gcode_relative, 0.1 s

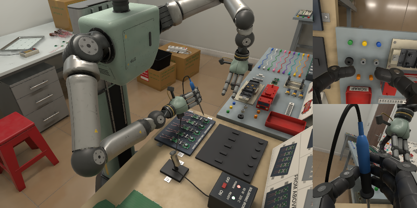R 325 130 139, 26 96 11, 86 -28 42, 11, tips 0 -14 144, 23 14 147, 0 14 147, -23 14 147. L 465 286 135, 1 0 -100, 3 100 0, 27, tips 0 23 129, 23 -101 131, 0 -22 131, -23 -101 131. Base. Camera 698 -694 711, -48 67 -57, 83 56 -4

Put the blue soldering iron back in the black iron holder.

T1 G91 G1 X0.7 Y-18.4 Z2.5 A0.0 B0.0 C0.0 S0.2
